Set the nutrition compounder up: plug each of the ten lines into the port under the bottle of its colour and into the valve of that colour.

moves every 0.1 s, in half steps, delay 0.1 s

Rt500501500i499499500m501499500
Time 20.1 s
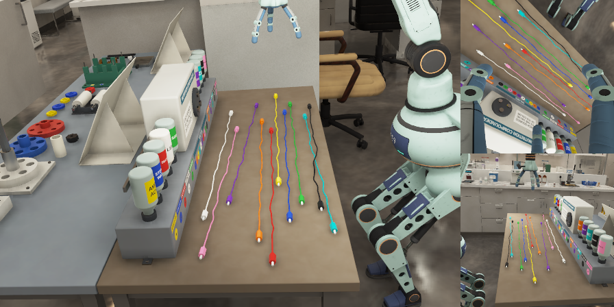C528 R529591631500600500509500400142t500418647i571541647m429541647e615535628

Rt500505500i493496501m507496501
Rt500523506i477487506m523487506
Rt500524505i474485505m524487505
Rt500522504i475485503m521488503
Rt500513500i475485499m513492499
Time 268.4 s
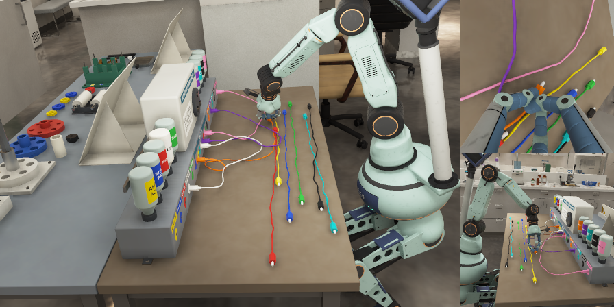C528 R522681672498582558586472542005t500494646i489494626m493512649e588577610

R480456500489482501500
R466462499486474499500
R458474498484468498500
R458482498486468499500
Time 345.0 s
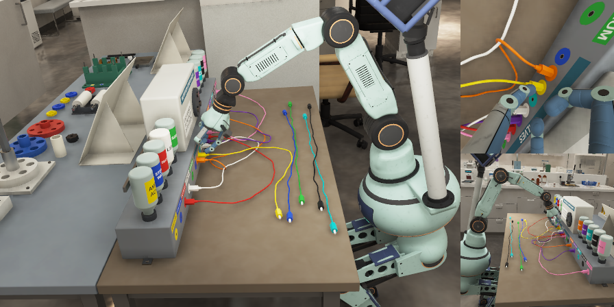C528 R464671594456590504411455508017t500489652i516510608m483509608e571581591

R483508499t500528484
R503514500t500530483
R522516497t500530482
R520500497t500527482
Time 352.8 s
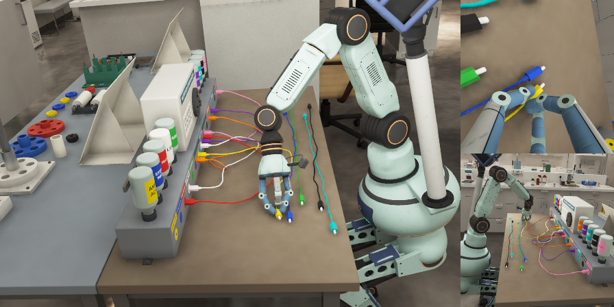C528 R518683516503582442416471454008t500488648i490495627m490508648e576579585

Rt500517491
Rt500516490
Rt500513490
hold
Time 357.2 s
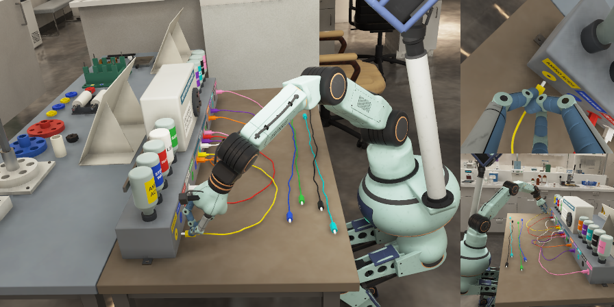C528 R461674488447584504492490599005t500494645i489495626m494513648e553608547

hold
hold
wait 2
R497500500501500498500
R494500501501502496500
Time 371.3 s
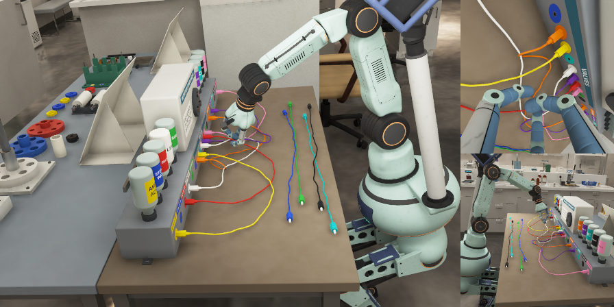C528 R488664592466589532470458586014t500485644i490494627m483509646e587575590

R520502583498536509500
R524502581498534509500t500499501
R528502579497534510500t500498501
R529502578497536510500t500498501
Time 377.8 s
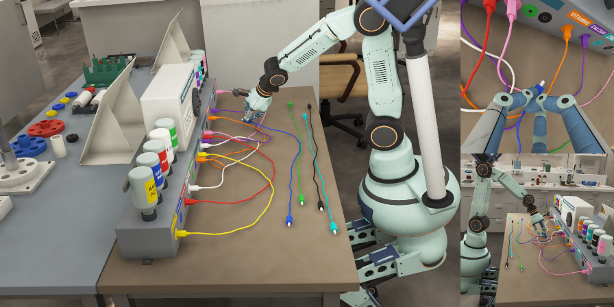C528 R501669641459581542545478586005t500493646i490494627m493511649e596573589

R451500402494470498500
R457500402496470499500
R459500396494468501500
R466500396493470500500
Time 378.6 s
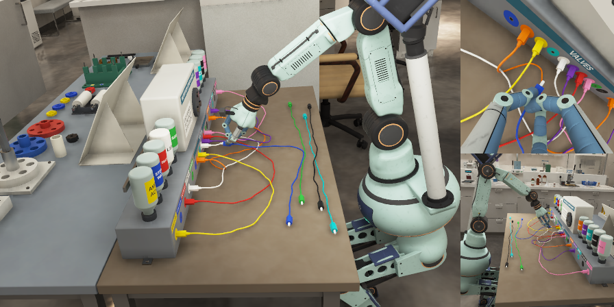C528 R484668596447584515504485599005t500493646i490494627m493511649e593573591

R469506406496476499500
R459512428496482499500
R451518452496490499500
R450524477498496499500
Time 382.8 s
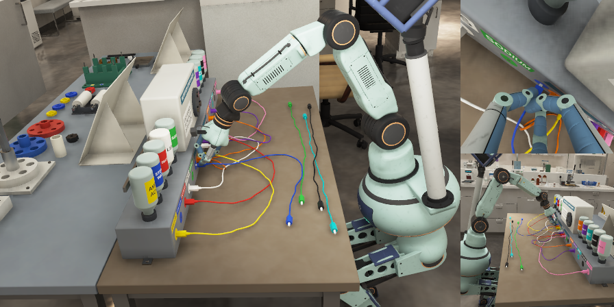C528 R463673577450586508495488599005t500493646i490494627m493511649e570581587

Rt500487497m489507500
Rt500490500m493503500
Rt500495503m498497499
Rt500499503m500495498
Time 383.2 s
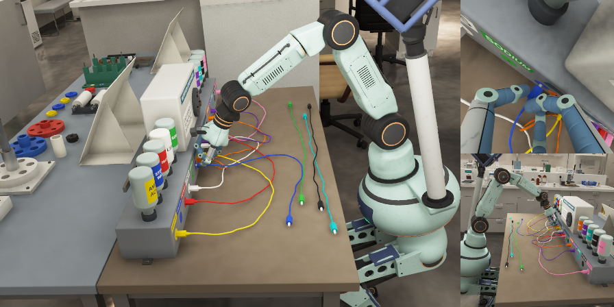C528 R462674577450586508495488599022t500478643i490494627m483517649e570581587

Rt500502502m500495498
hold
hold
R512496501503496500500
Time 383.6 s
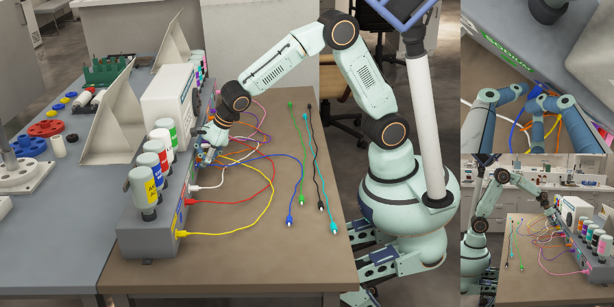C528 R462674577450586508495488599021t500477646i490494627m483511647e570581587

R523492500506488499500
R526490499518464496500
R521492499532440494500
R514494501540422493500
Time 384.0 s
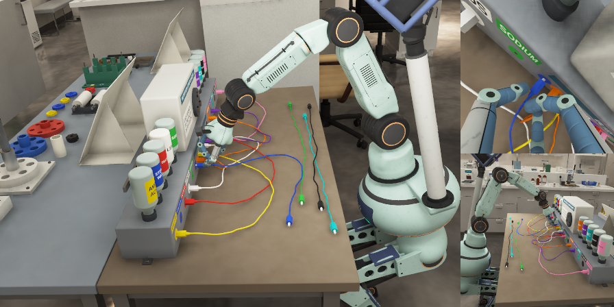C528 R466672577450586507482482597021t500477647i490494627m483511647e574580588

R510496500544414491500
R504498501549410492500
R500500500547412491500
R500500500544418491500
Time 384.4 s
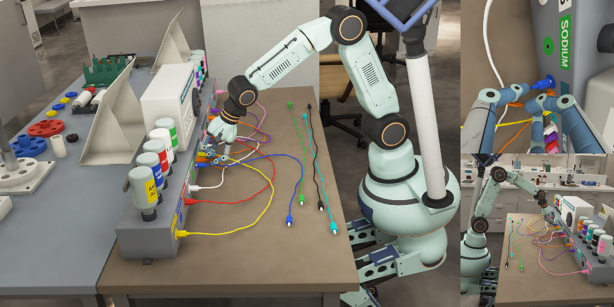C528 R469671577451587505431458559021t500477647i490494627m483511647e576579588

R500500500535432494500
R500500500520460497500
R500500500508486499500
hold
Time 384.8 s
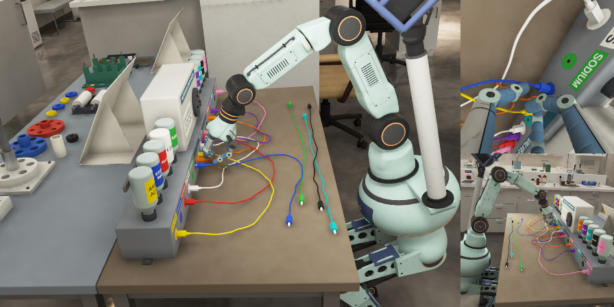C528 R469671577453588504412453509021t500477647i490494627m482511647e575579588

hold
R498500499t500508501i509505496m502498490
R497502498t500520501i527515482m502498467
R497504498497500500500t500519500m500499465
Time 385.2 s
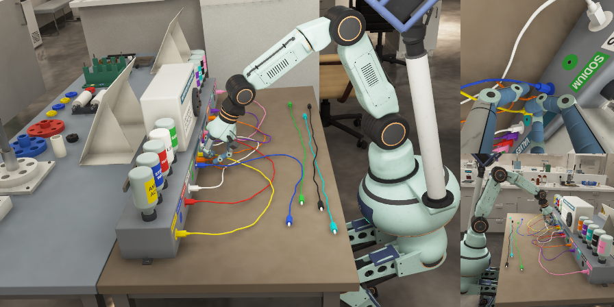C528 R469671576453588504412453507017t500479647i491495626m484510645e575579588

R498506499t500513499
R498508499t500504500m496502493
R497508498t500504499i503502499m498501496
hold
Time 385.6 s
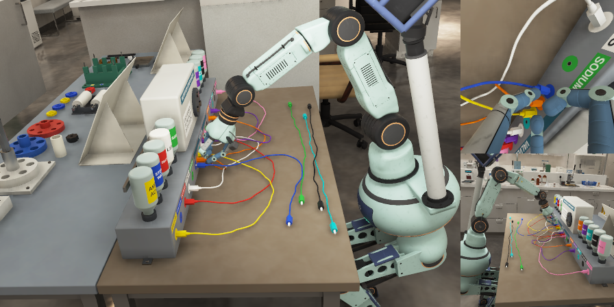C528 R468672576453588503412453508009t500497648i516509609m484509611e574580588

Rt500502499
R497500500
R494500501
R492500501
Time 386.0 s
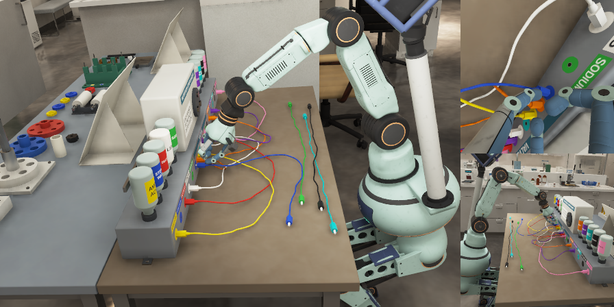C528 R468673576453588503412453508009t500500647i517510608m483509608e573580588

R490498503
R490496503
R489496504
R485494503502500501500t500504498
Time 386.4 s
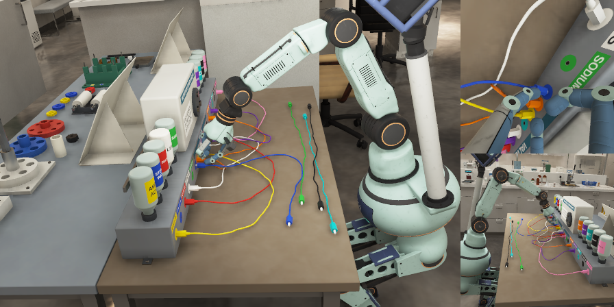C528 R466673576454589503412454508012t500496648i517510608m483509608e572580588

R483492502t500506497
R482494501
R483498502
R483502502
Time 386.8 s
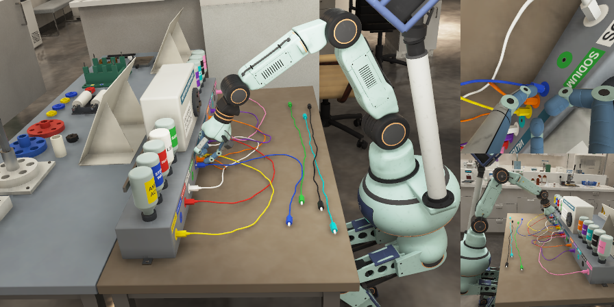C528 R465671576454589504412454508015t500491651i517510608m483509608e571581588

R482504501t500513494
R482504501t500515493
R480504503t500517492
R479502501t500519491
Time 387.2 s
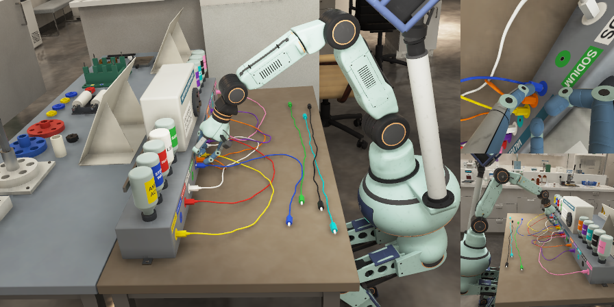C528 R464671576455589504411455508018t500487652i517510608m483509608e570581588

R479502501t500521490
R479500501t500524488
Rt500526487
R480500503t500529485
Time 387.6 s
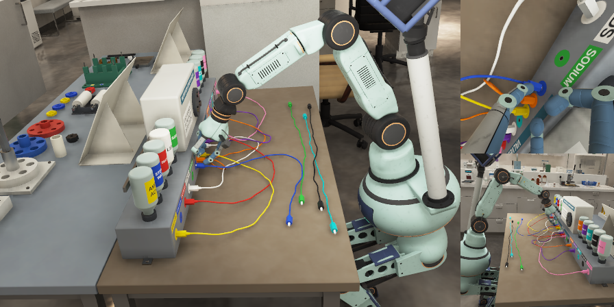C528 R463671577455589504411455508019t500485653i517510608m483509608e570582588

R480502503t500529484
R482500501t500528484
R480500503t500529483
R479502501t500531482
R482506501t500532481
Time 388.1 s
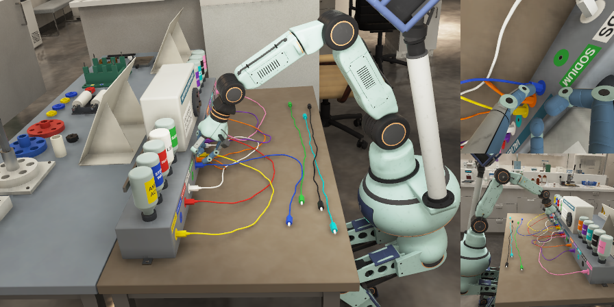C528 R463670577456590503411455508017t500488652i517510608m483509608e569582588

R503510500t500533480
R524512498t500532479
R521496499t500530478
R514484501t500503497
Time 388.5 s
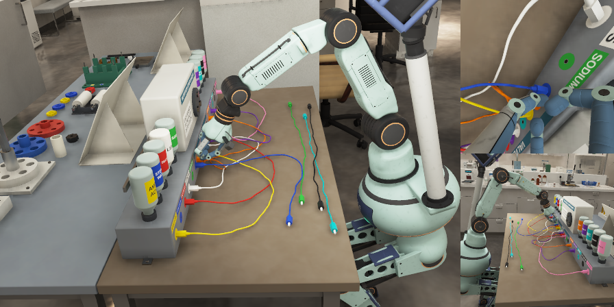C528 R466672576454589503412454508017t500511640i517510608m483509608e572581588

R506486499t500488510
R503494500t500484513
Rt500487509
Rt500490506
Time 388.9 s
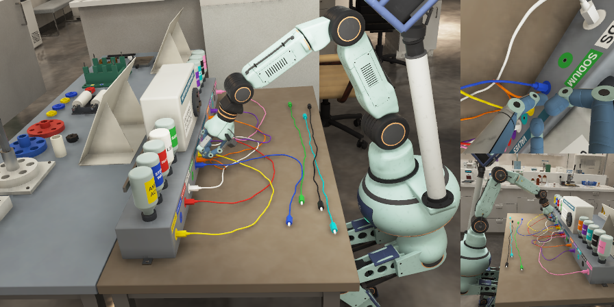C528 R467670576453588504412453508015t500508642i517510608m483509608e575579588

Rt500502497i491495503m509495503
Rt500494500
Rt500482504i491495503m510495503
Rt500483504i490494502m510495502
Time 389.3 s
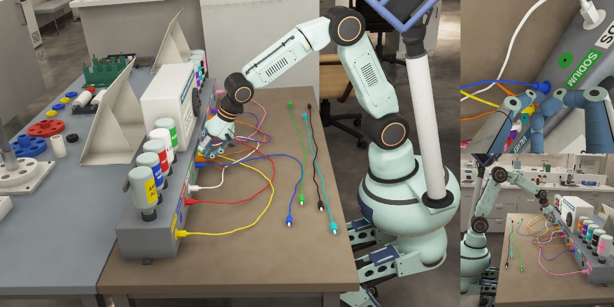C528 R467670576453588504412453508000t500501644i510506612m490505611e575579588

Rt500483502i490494502m509495502
Rt500490500i490495501m508497503
Rt500495499i489496501m507499504
Rt500501497i488496501m506500505
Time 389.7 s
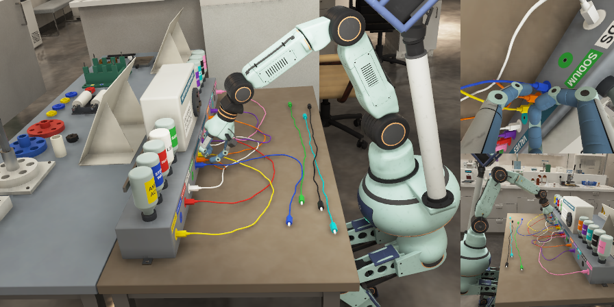C528 R467670576453588504412453508006t500481647i507501621m493500620e575579588

Rt500504497i488496501m505501505
Rt500504496i489496500m504502506
Rt500504496i489496500m503503506
Ri489495499m502504506
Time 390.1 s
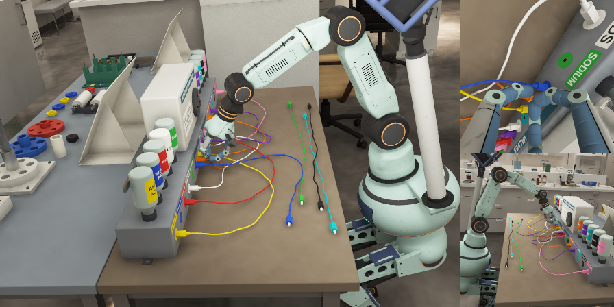C528 R467670576453588504412453508001t500485643i503500630m491500630e575579588

Ri487494496m501504506
R500498500m500505506
R506486499499500502500t500501500m500505506
R512474494498498503500m498503506
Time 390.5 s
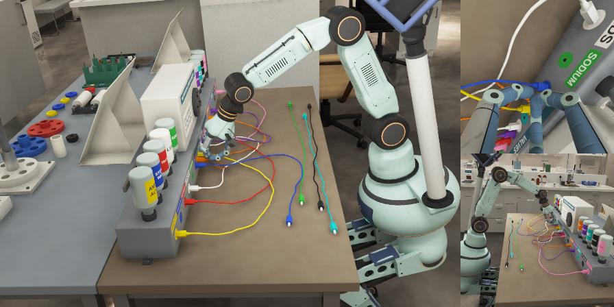C528 R468669576453588504412453508007t500485642i495496632m488506639e575579588

R524470485498496503500i497499497m496502506
R533474473496492502500m495503505
R542482459491488498500m497502503
R549490447488484496500
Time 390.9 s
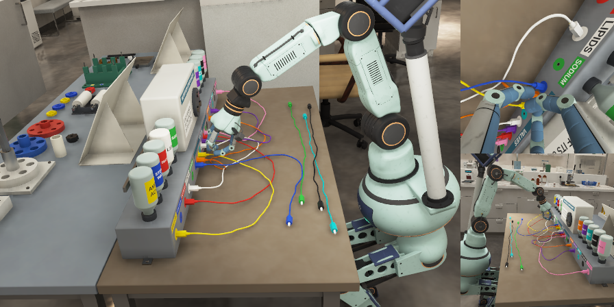C528 R473663572451587499413451505012t500487642i490494627m484509646e581577589

R556496437488482493500
R561500431486480492500
R562502429484478491500
R563504427482476491500t500499501
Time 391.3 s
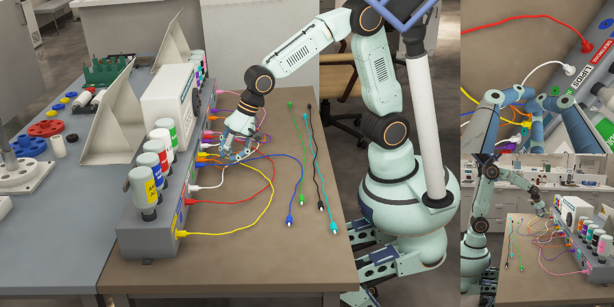C528 R486663557456589484410456498013t500487642i490494627m483510647e589574591

R563506425480474490500
R564506423480474490500
R564508423480476490500
R564508423480476490500
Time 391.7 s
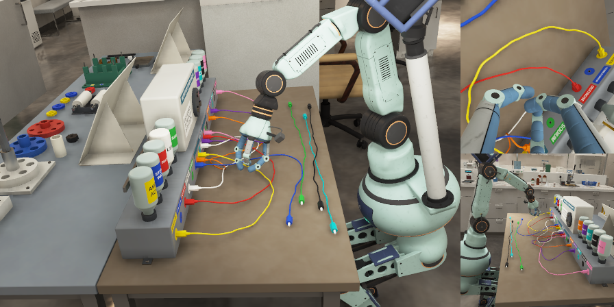C528 R500664541467588465409460487014t500486642i490494627m483510647e593573593

R564510423480474490500t500499501
R562512426482476491500
R559514429484478491500t500499501
R555516434487478490500t500499501
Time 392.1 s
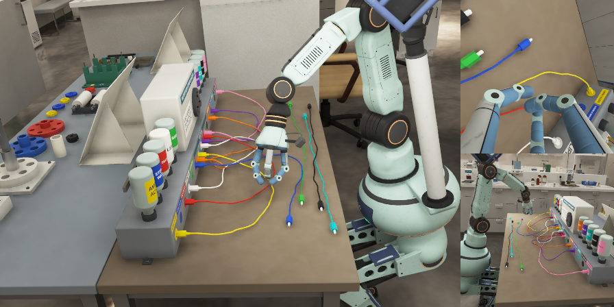C528 R512666526478584450410463477014t500485643i490494627m483510647e593573593

R547520442490480490500
R535526454493486490500t500499501
R523534470497492490500t500498501
R510538487502496491500t500498501
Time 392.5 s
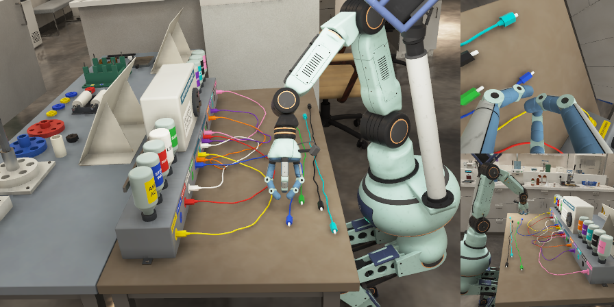C528 R522670513491581443411467468015t500484644i490494627m483510647e589574591

R502526497502498494500t500498501
Rt500498501
Rt500498501
Rt500499501
R500502497
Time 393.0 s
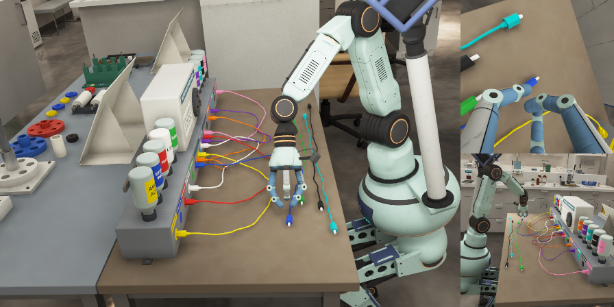C528 R524675511495582443410471466017t500481646i490494627m483510647e585575589

R503510487500504500500
R504518478498508499500
R505528481498508499500
R503532490500508500500
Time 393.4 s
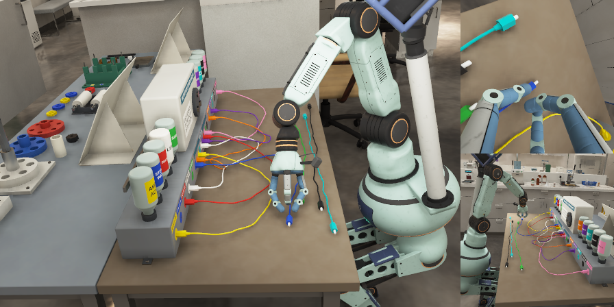C528 R524678508494582443409472469017t500481647i490494627m483510647e584576588

R501526496
R500520500
hold
hold
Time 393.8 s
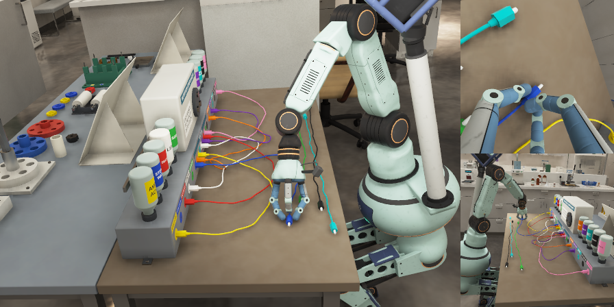C528 R524683507492582443408472472017t500481647i490494627m483510647e581577585

R500500500
hold
Rt500510500m508495500
Rt500511500m512493499
hold
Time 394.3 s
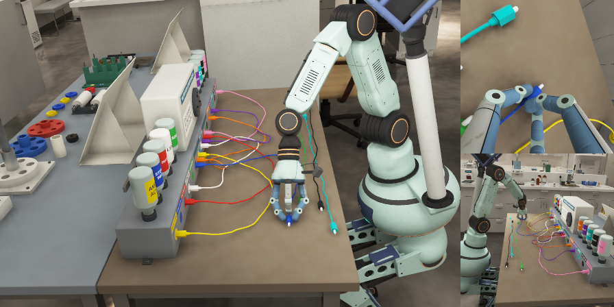C528 R524683508492582443408472472012t500486647i490494627m486508647e581577585

Rt500510498m513492496
Rt500513496m516488492
Rt500516493
Rt500517491
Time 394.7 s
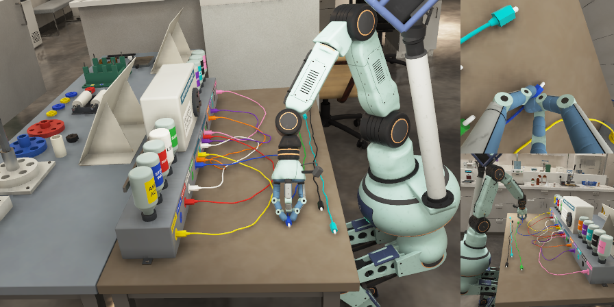C528 R524683508492582443408472472007t500489649i490494627m492509649e581577585

Rt500517489
Rt500516488
hold
hold
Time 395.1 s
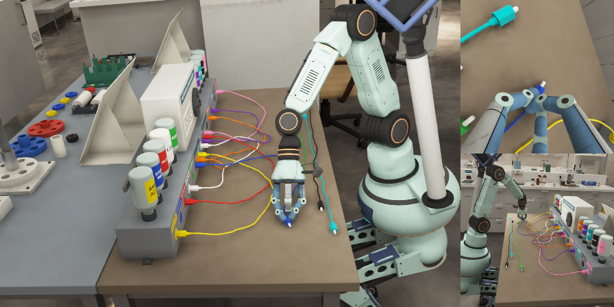C528 R524683508492582443408472472005t500494645i489494626m494513649e581577585

hold
R500488500498500503500
R500474500496502505500
R496460499496508502500
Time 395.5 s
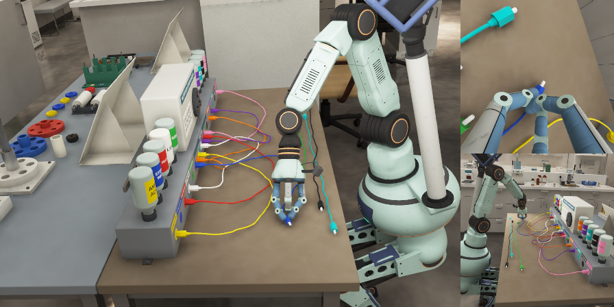C528 R524682508492581443409471472005t500494645i489494626m495513649e582577586

R488454499498514496500
R474458498500522490500
R460466497501528486500
R452478496502532484500
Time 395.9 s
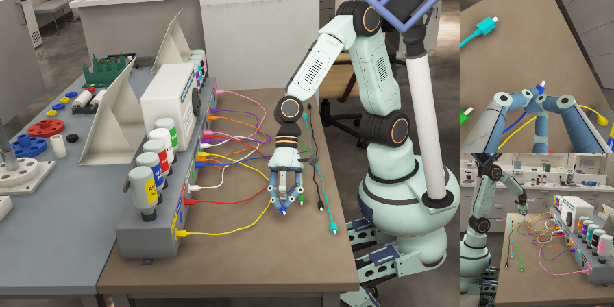C528 R520673507487581443405474485005t500494645i489494626m495513649e586575589

R451486495505534484500
R455492496507532485500
R458494496507532485500
R461494495505534486500
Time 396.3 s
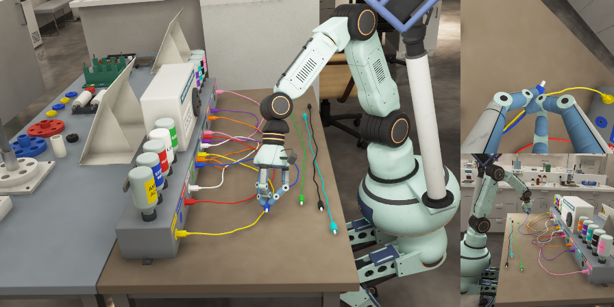C528 R510670507484585450401486508005t500494645i489494626m495513649e582577586

R462496496507534488500
R462496496506534489500
R464498495506536489500
R466498494506536492500
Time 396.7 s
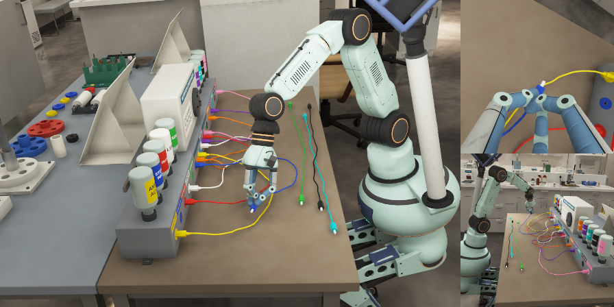C528 R501669506481589459405494532005t500494645i489494626m495513649e577579582

R468500496506536492500
R465500496506536495500
R465500496505536496500
R468500496504536498500
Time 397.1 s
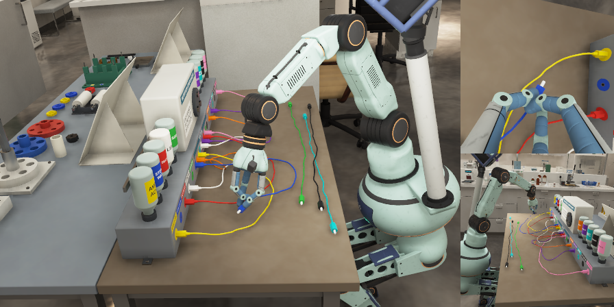C528 R494669506476592469417497556005t500494645i489494626m495513649e572582577

R467500497503538500500
R467500497503538500500
R467500497503536502500
R468502496502536504500
